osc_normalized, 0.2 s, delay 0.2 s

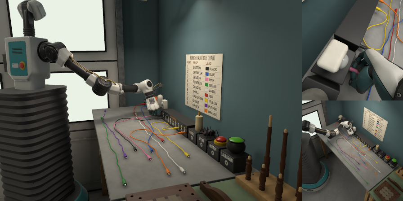R 381 -685 14, 42 -1 -91, -74 -58 -34, 3, tips 13 34 105, 18 59 108, 7 45 62, -10 43 56, -22 42 51. Base. Camera -1053 -1219 419, 91 37 -19, 37 -93 -2

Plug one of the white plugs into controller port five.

[-0.024, 0.035, 0.071, 0.000, 0.000, 0.000, 0.78, 0.008, 0.012, 0.006, 0.000, 0.000, 0.000, 0.000, -0.001, 0.015, 0.000, 0.004, 0.022, 0.005, -0.008, 0.004, 0.000, 0.000, 0.000]
